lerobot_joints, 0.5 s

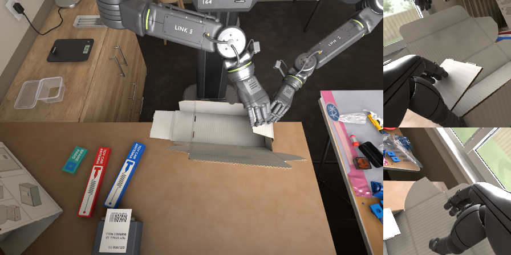R joints 99 20 -100 97 61 -51 56, 562 62 1075, 12 8 -99, 82 56 15, 48, tips 13 11 105, 17 73 105, 4 70 105, -11 71 102, -23 72 92. L joints 58 69 -97 121 -27 -20 118, 462 150 922, 26 -50 -83, -86 28 -43, 81, tips 13 10 103, 18 -84 105, 3 -90 105, -10 -90 102, -23 -88 86. Torso joints 770. Base. Camera 857 -87 1560, -45 -4 -89, -2 100 -3
{"right_j1.pos": 98.9, "right_j2.pos": 20.5, "right_j3.pos": -99.7, "right_j4.pos": 97.0, "right_j5.pos": 60.7, "right_j6.pos": -51.3, "right_j7.pos": 56.3, "right_grip.pos": 60, "right_thumb_x.pos": 12.6, "right_thumb_y.pos": 10.5, "right_thumb_z.pos": 104.6, "right_index_x.pos": 17.4, "right_index_y.pos": 73.2, "right_index_z.pos": 105.2, "right_middle_x.pos": 3.7, "right_middle_y.pos": 69.7, "right_middle_z.pos": 105.0, "right_ring_x.pos": -10.7, "right_ring_y.pos": 71.1, "right_ring_z.pos": 101.7, "right_little_x.pos": -23.3, "right_little_y.pos": 72.2, "right_little_z.pos": 91.6, "left_j1.pos": 58.3, "left_j2.pos": 69.0, "left_j3.pos": -96.9, "left_j4.pos": 121.3, "left_j5.pos": -27.4, "left_j6.pos": -19.8, "left_j7.pos": 118.0, "left_grip.pos": 100, "left_thumb_x.pos": 13.2, "left_thumb_y.pos": 10.4, "left_thumb_z.pos": 103.2, "left_index_x.pos": 17.6, "left_index_y.pos": -84.3, "left_index_z.pos": 105.3, "left_middle_x.pos": 3.3, "left_middle_y.pos": -89.7, "left_middle_z.pos": 105.4, "left_ring_x.pos": -10.5, "left_ring_y.pos": -90.4, "left_ring_z.pos": 102.5, "left_little_x.pos": -23.3, "left_little_y.pos": -87.6, "left_little_z.pos": 85.9, "t1.pos": 769.7, "forward.pos": 0.0, "left.pos": 0.0, "turn_left.pos": 0.0}

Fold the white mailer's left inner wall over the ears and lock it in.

{"right_j1.pos": 96.8, "right_j2.pos": 2.5, "right_j3.pos": -97.4, "right_j4.pos": 61.7, "right_j5.pos": 61.1, "right_j6.pos": -50.2, "right_j7.pos": 53.2, "right_grip.pos": 60, "right_thumb_x.pos": 12.7, "right_thumb_y.pos": 9.3, "right_thumb_z.pos": 104.5, "right_index_x.pos": 17.4, "right_index_y.pos": 70.3, "right_index_z.pos": 105.6, "right_middle_x.pos": 3.6, "right_middle_y.pos": 70.1, "right_middle_z.pos": 105.0, "right_ring_x.pos": -10.8, "right_ring_y.pos": 70.7, "right_ring_z.pos": 101.7, "right_little_x.pos": -23.3, "right_little_y.pos": 72.2, "right_little_z.pos": 91.6, "left_j1.pos": 58.6, "left_j2.pos": 69.0, "left_j3.pos": -97.3, "left_j4.pos": 121.4, "left_j5.pos": -26.9, "left_j6.pos": -19.7, "left_j7.pos": 117.6, "left_grip.pos": 100, "left_thumb_x.pos": 12.6, "left_thumb_y.pos": 10.4, "left_thumb_z.pos": 103.4, "left_index_x.pos": 16.4, "left_index_y.pos": -78.7, "left_index_z.pos": 106.9, "left_middle_x.pos": 3.3, "left_middle_y.pos": -89.6, "left_middle_z.pos": 105.4, "left_ring_x.pos": -10.4, "left_ring_y.pos": -90.5, "left_ring_z.pos": 102.4, "left_little_x.pos": -23.2, "left_little_y.pos": -87.8, "left_little_z.pos": 86.0, "t1.pos": 768.6, "forward.pos": -0.1, "left.pos": -0.1, "turn_left.pos": 0.0}
